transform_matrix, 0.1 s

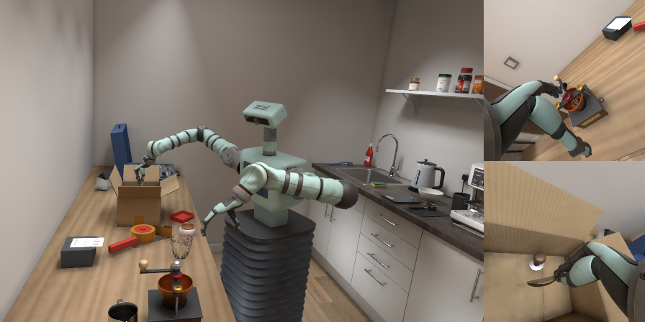R 431 -547 180, 2 24 -97, 50 -84 -20, 0, tips 10 34 104, 18 36 103, 4 42 105. L 490 357 292, 0 0 -100, -98 18 0, 81, tips 13 16 100, 17 -95 101, 4 -96 102. Base. Camera 1032 1189 733, -57 -79 -21, -82 56 9
right matrix: 0.866 0.500 0.017 0.431 0.482 -0.843 0.240 -0.547 0.135 -0.199 -0.971 0.180; gripper: 0.000; thumb: 0.010 0.034 0.104; index: 0.018 0.036 0.103; middle: 0.004 0.042 0.105
left matrix: -0.180 -0.984 -0.002 0.490 -0.984 0.180 -0.003 0.357 0.004 0.002 -1.000 0.292; gripper: 0.081; thumb: 0.013 0.016 0.100; index: 0.017 -0.095 0.101; middle: 0.004 -0.096 0.102
base: 0.000 0.000 0.000

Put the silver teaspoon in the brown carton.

right matrix: 0.876 0.482 0.020 0.432 0.464 -0.853 0.240 -0.548 0.133 -0.200 -0.971 0.144; thumb: 0.013 0.040 0.102; index: 0.018 0.035 0.103; middle: 0.004 0.040 0.104
left matrix: -0.179 -0.984 -0.002 0.490 -0.984 0.179 -0.004 0.357 0.004 0.002 -1.000 0.292; thumb: 0.014 0.017 0.100; index: 0.017 -0.094 0.101; middle: 0.004 -0.095 0.102
